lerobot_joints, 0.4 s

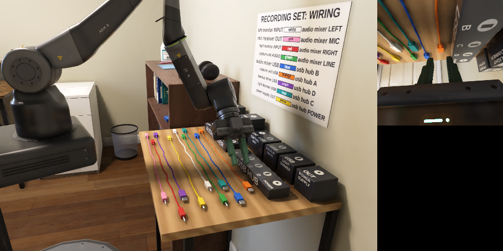R joints 22 63 90 -68 49 -36, 495 -372 820, -23 -67 -71, 95 -32 0, 24. Torso joints 478. Base. Camera 19 -835 1153, 52 79 -34, 84 -55 0
{"j1.pos": 22.0, "j2.pos": 63.3, "j3.pos": 90.1, "j4.pos": -68.3, "j5.pos": 49.5, "j6.pos": -36.0, "grip.pos": 22, "t1.pos": 478.0, "forward.pos": 0.0, "left.pos": 0.0, "turn_left.pos": 0.0}

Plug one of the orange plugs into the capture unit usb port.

{"j1.pos": 24.4, "j2.pos": 65.7, "j3.pos": 89.2, "j4.pos": -71.3, "j5.pos": 47.9, "j6.pos": -34.7, "grip.pos": 22, "t1.pos": 478.0, "forward.pos": 0.1, "left.pos": 0.0, "turn_left.pos": 0.0}
